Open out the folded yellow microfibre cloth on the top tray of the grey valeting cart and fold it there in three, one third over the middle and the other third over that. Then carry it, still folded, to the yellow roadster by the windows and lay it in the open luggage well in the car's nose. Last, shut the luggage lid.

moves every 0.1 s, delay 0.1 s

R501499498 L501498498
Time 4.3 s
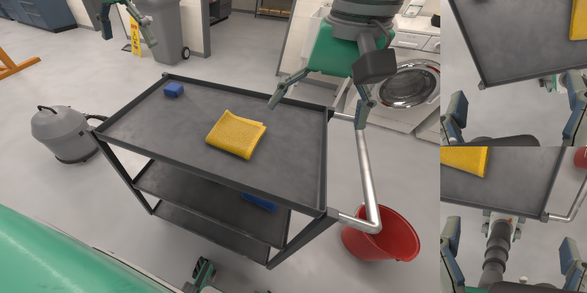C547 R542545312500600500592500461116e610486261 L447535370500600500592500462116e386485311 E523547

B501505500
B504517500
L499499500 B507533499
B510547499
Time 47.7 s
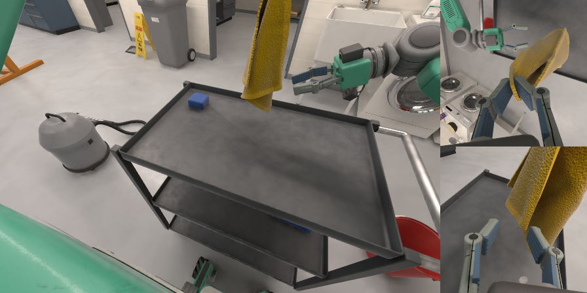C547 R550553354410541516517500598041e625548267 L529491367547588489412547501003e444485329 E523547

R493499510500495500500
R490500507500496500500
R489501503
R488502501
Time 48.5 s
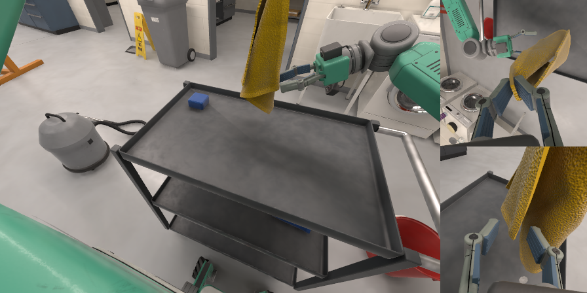C547 R543555359409541508509501600041e615547274 L529491367547588489412547501003e444485328 E523547

hold
hold
R501498498500500500460
hold
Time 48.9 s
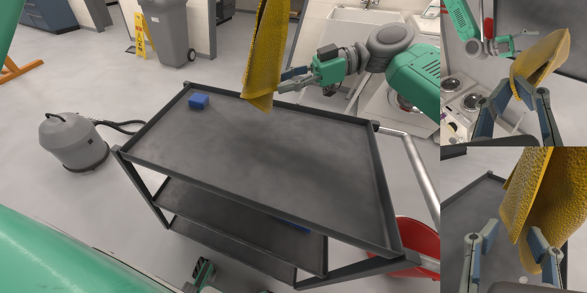C547 R542556360409541508509501600041e615548274 L529491367547588489412547501003e444485328 E523547

hold
R500498499
hold
hold
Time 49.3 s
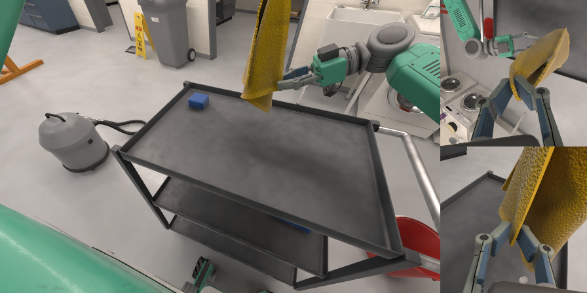C547 R542556360409541508509501600004e615547274 L529491367547588489412547501003e444485328 E523547

hold
hold
hold
hold
hold
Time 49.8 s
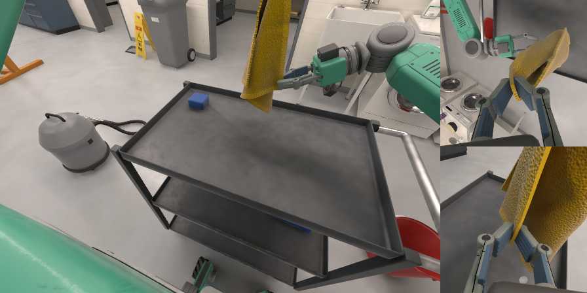C547 R542556360409541508509501600004e615547274 L529491367547588489412547501003e444485328 E523547

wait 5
R500498498
hold
hold
R505496497501501498500e501500499 L500499499500498500500
R512494496502502496500e505498498 L500499500500496500500
R520490495503503493500 L500499502501492500500
R526488494503503491500 L500499503501489500500
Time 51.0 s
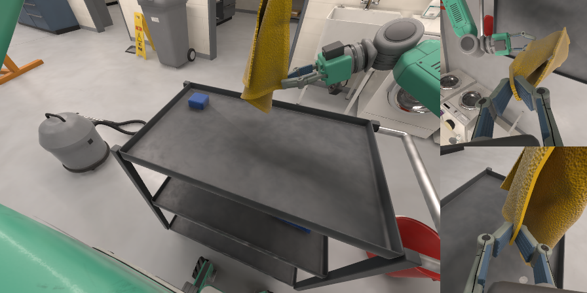C547 R545555359411544511511499599004e617547273 L530491367547588491412547497003e443485328 E523547

R532485493504504489500 L500499504500487500500
R534483494504505487500 L500500505500485500500
R534482495504506486500 L501501506500484500500
R532483496504506486500e512478490 L500501507500484500500
